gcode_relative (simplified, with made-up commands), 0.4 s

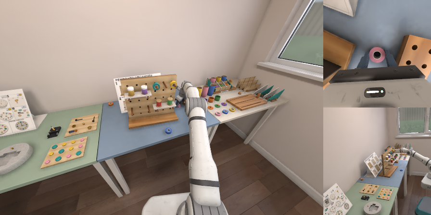R 831 -87 19, 19 17 -97, 64 -77 -1, 45. Base. Head -5 37. Camera 11 142 614, 80 -7 -60, -9 -100 0

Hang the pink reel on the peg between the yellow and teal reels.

G91 G1 X-1.2 Y-1.4 Z24.5 A-0.1 B-0.7 C0.7 S35.9
